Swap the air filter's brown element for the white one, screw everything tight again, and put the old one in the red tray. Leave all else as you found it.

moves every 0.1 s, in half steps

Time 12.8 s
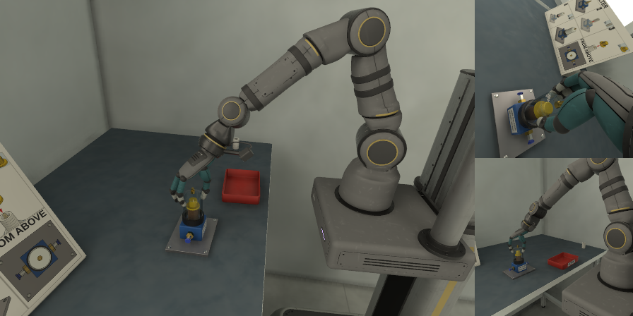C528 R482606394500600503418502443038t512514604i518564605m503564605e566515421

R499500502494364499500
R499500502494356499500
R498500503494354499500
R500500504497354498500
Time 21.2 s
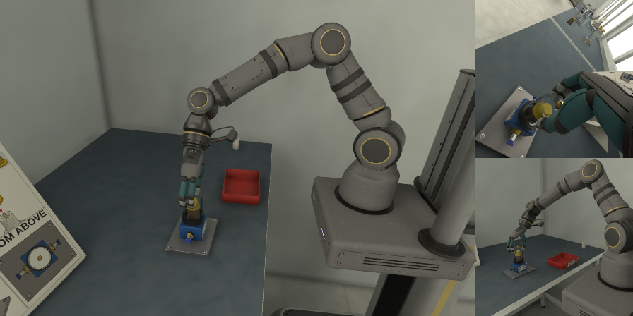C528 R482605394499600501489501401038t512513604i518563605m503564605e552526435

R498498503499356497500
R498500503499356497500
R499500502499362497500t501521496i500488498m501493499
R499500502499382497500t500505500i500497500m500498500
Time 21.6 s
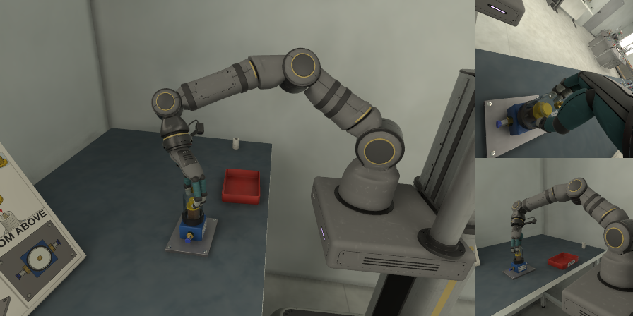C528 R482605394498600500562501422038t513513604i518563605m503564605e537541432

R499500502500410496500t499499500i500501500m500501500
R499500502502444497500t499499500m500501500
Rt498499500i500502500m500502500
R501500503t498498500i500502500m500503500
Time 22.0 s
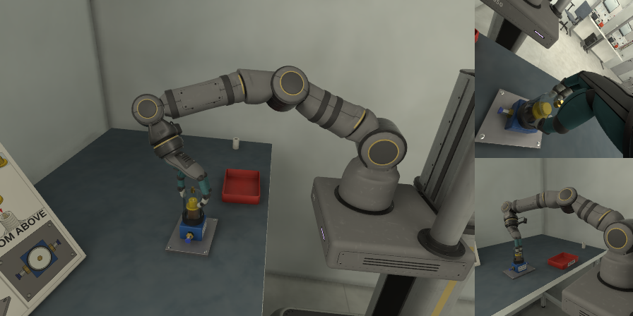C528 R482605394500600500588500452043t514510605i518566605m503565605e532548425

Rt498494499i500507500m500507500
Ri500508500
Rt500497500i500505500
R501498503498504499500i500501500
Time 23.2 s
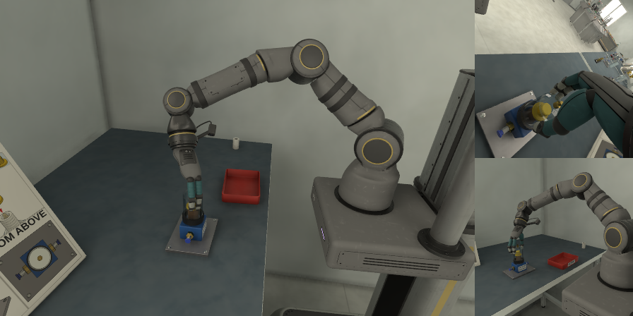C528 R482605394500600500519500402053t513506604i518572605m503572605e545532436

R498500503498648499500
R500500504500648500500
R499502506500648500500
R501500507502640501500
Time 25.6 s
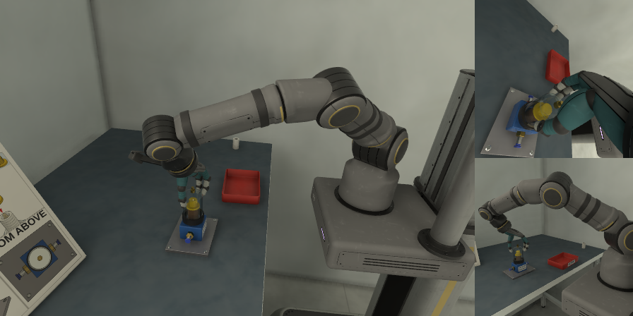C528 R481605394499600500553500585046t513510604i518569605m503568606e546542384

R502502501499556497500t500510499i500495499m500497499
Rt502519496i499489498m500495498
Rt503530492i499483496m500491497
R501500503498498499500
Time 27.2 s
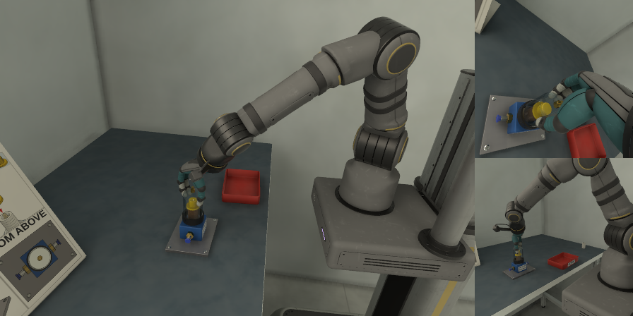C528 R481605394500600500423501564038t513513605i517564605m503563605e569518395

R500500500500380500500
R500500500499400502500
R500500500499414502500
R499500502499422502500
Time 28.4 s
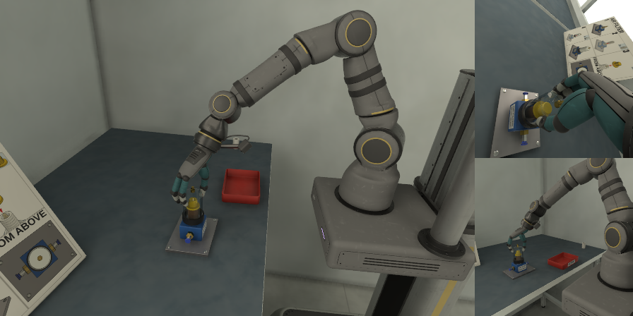C528 R482605394500600502437502422038t513514605i517565605m503564605e562518430

R500498500494354499500
R500500500495354497500
R500500500497354498500t502530491
R500500500497356498500
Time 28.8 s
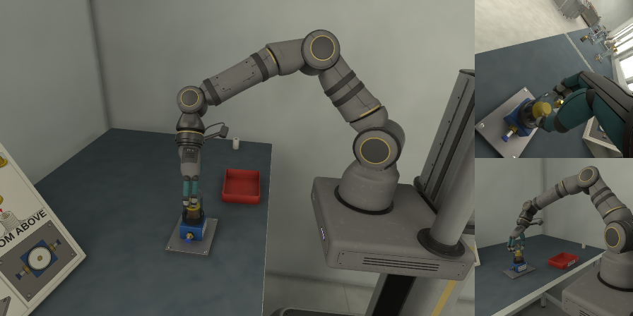C528 R482605394499600501511501401038t513514605i517564605m503564605e547531437

R502500501499356497500
R501500503499364497500t500519496i500489498m500495499
R502500501500384496500t500503500i500498500m500499500
R502500501500412496500t500499500i500501500m500501500
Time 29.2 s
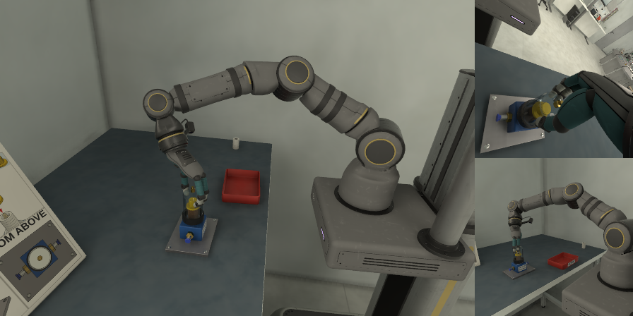C528 R481605394499600500575501434039t514513605i518565605m503564605e534545430

R502500501500446496500t499499500i500502500m500502500
Rt499499500i500502500m500503500
Rt499498500i500503500m500503500
R501500503t499493499i500507500m500507500
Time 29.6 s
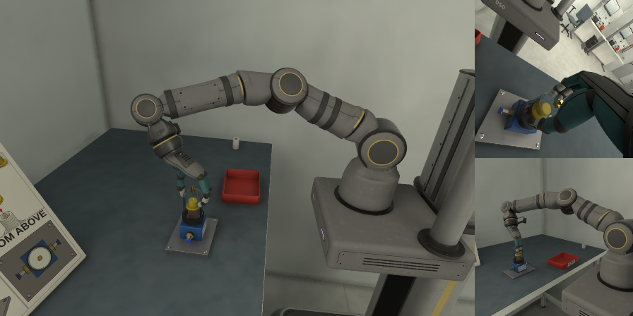C528 R482605394500600500588500453044t514510605i518567605m503567605e531549425

R501498503500500500500t499493499i500506500
Rt499496500i500503500
R501498503t499500500
hold
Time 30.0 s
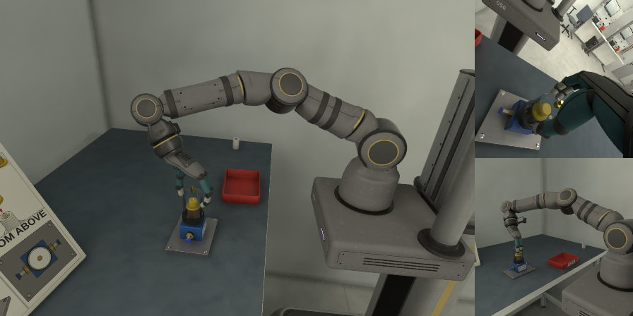C528 R482605394500600500588500453055t513505604i518572605m503572605e531549425

R501500503500506500500
R499500502500520500500
R499500502500546500500
R500500500500582500500
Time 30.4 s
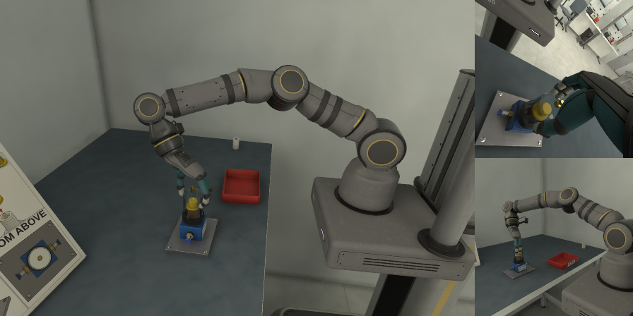C528 R482605394500600500584500446054t513506604i518572605m503572605e532548427

R500498500500612500500
R502498501500632500500
R501498503498642499500
R501498503497646501500
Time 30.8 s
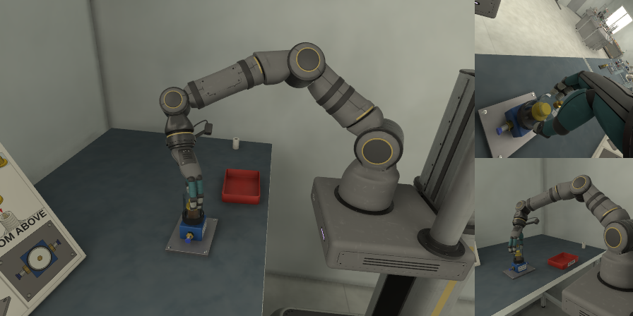C528 R482605394500600501527501404054t513506604i518572605m503572605e542536436

R501498503497648501500
R500500504498648499500
R500500504500648500500
R499502506500646500500
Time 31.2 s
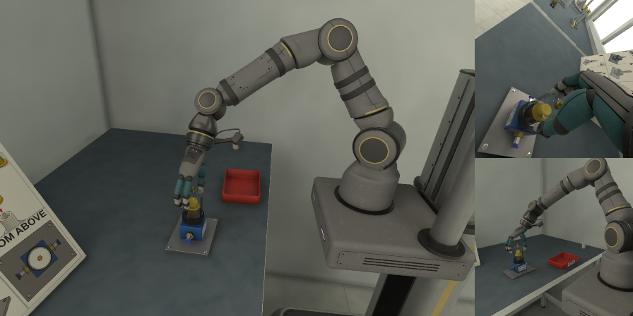C528 R481605394501600500450501413054t513506604i518572605m503572605e557522435

R500500504500638500500
R500500504499618502500
R498496503501596503500
R497494501500580504500
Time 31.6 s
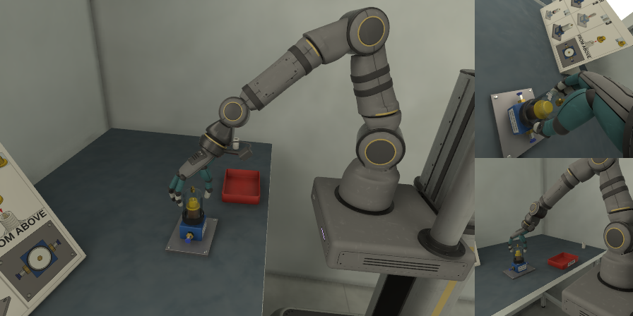C528 R482605395502600500409502459054t513506604i518572605m503572605e567515422

R498494499501574503500
R498494499499572502500
R498494499499572502500
R497496501501572503500
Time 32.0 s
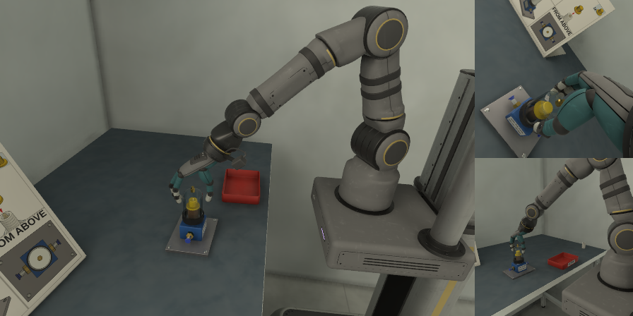C528 R482605394502600499400502497054t513506604i518572605m503572605e570514412

R496496502501578503500
R496496502503598502500
R495494504503620502500
R494494503505636503500
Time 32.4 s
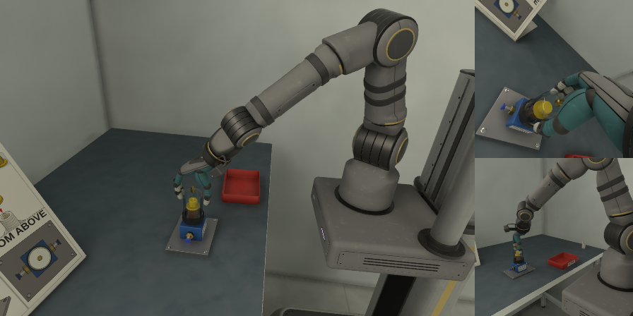C528 R482605394501600498412502548054t513506604i518572605m503572605e571515401

R496494502505644503500
R499496502503646502500
R503500499503646499500
R503502499501646498500
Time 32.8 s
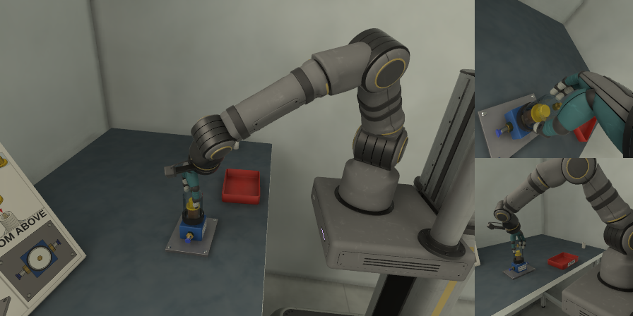C528 R481604395499600499472500596054t513506604i518572605m503572605e563524388

R504502498501646498500
R504502498499646497500
R504502498499638497500t500505500i500496500m500496500
R503502499499618497500t500510500i500491500m500490500
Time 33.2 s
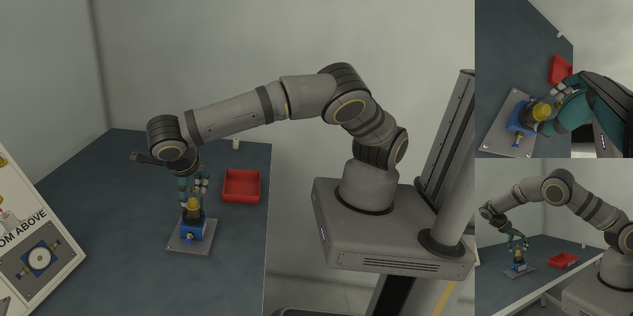C528 R481604395498600500547501588050t513508604i518570605m503571605e549538384

R503502502499590497500t500503500i500499500m500499500
R503502502499556497500t501511499i500494499m500497499
Rt502521496i500488498m500494498
Rt503531492i499480496m501489498
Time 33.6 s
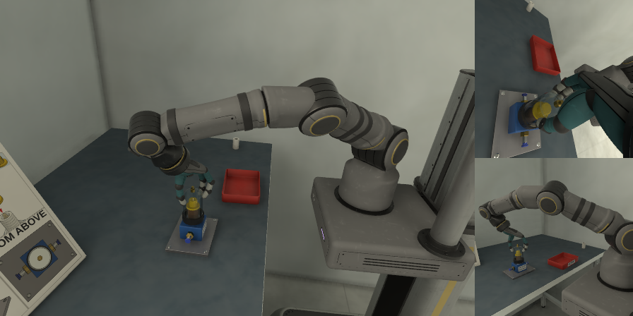C528 R481605394499600500572500569039t512514604i518565605m503565604e541546387

R501500503498498499500
R501500503498480499500t503530491i499481495m501491498
R501500503498456499500i499481496
R501500503500422500500
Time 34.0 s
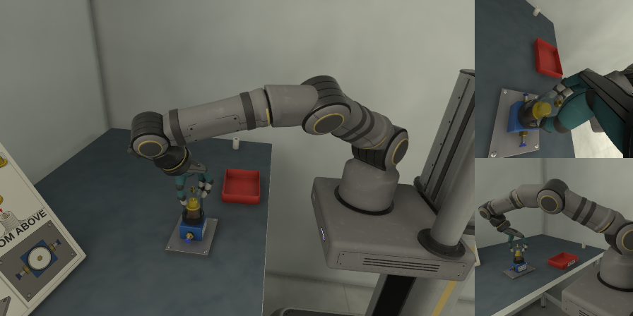C528 R481605394500600500563501578038t512514604i518565605m504564605e542545386

R500498504500390500500
R498498503500368500500
R498498503501358498500
R498498503503356499500
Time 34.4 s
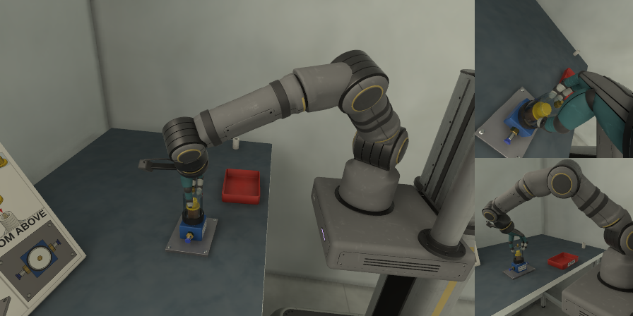C528 R481605394500600499500501600038t511514604i517564605m503564605e554533384

R499500502502354501500
R499500502500354500500
R499500502500354500500
R500500500500354500500
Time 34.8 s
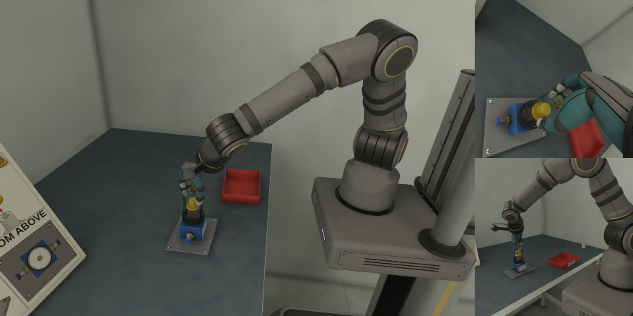C528 R481605394500600500429500571038t512513604i517564605m504563604e567520392

R500500500500360500500
R500500500500378500500t504532491
R500500500499398502500
R500500500499412502500
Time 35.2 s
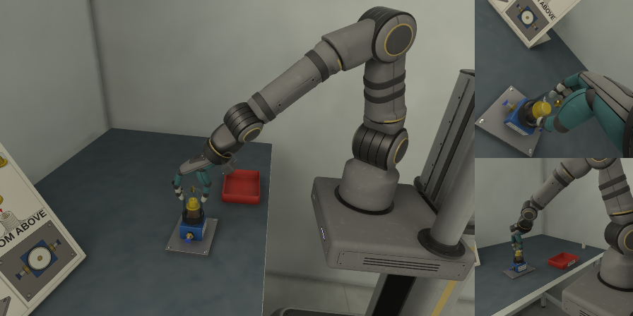C528 R482605394501600500401501513038t513515604i517565605m503564605e571514405

R499500502499420502500
R499500502499424502500
R497500501499428502500
R497500501497428501500
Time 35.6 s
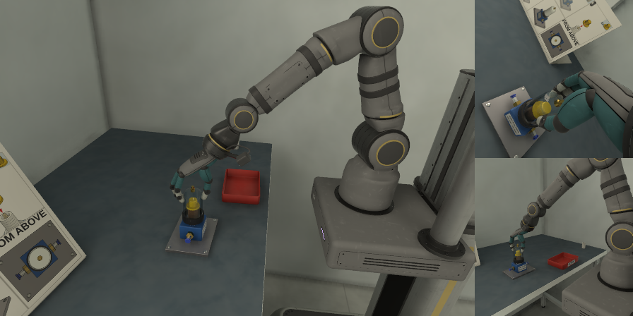C528 R482605394500600501404500472038t513515604i517566605m503565605e570513415

R497500501498416499500
R498500499497394498500t502529491i500479495m500491498
R498500499496374500500
R498498499494362499500
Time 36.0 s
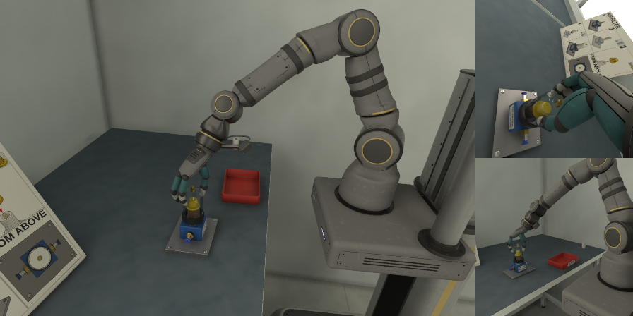C528 R482605394500600502433502426037t512515604i518565605m503565605e564516426

R498498499494356499500
R500500500494354499500
R500500500497354498500
R502500501497354498500
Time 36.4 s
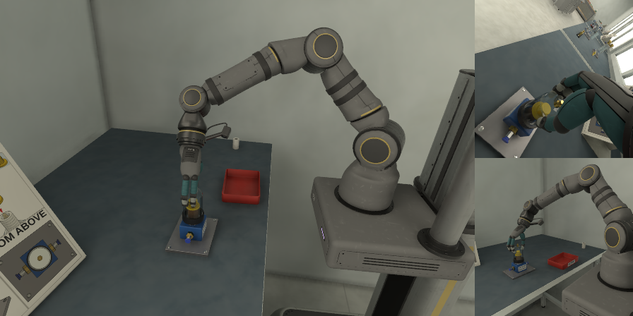C528 R482604394499600501505501400038t512514604i518564605m503564605e551528436

R502500501499356497500
R501500503499356497500
R501500503499368497500
R501500503499388497500
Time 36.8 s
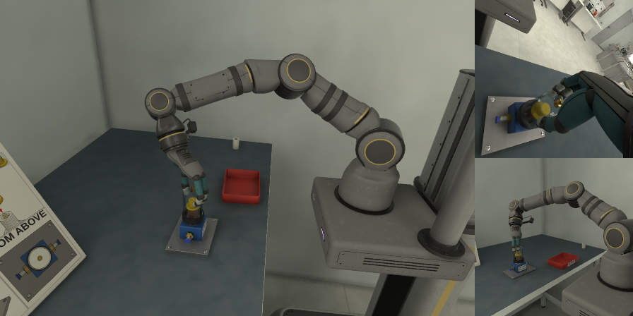C528 R481604394499600500572501431038t512514604i518565605m503564605e536542432

R502498504499420497500
R502494504501452498500
hold
R501494503501492498500
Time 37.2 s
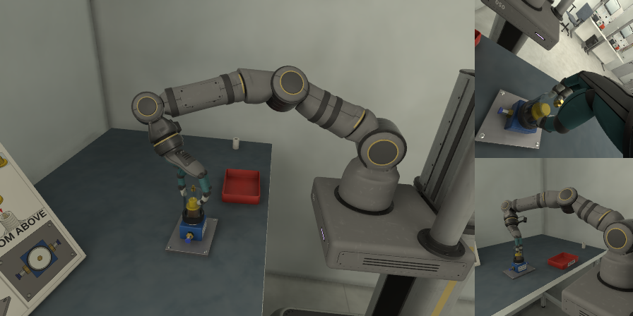C528 R482604394499600500588501453038t512514604i518565605m503564605e532548426

hold
hold
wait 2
R502492501500502500500
R502484501500506500500
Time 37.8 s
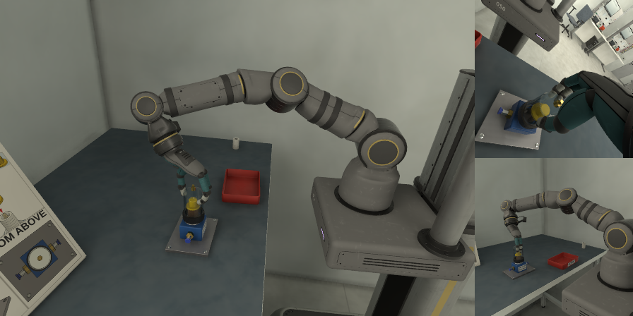C528 R482603394500600500588500453038t512514604i518565605m503564605e532549425

R500470500500518500500
R499454502500534500500
R499436502500554500500
R498420503500574500500
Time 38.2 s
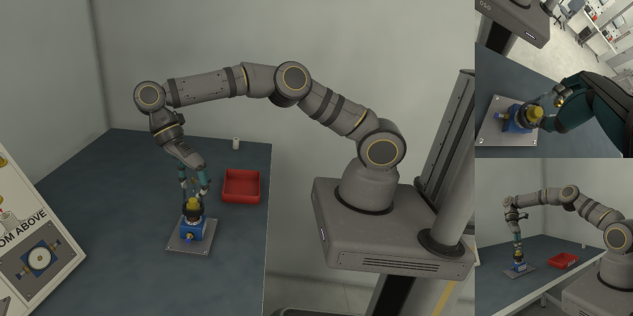C528 R482598394500600500581500441038t512514604i518565605m503564605e534545427

R494404506498590499500
R485396510498600499500
R469400519498608499500
R452410528498612499500t504530491i499481495
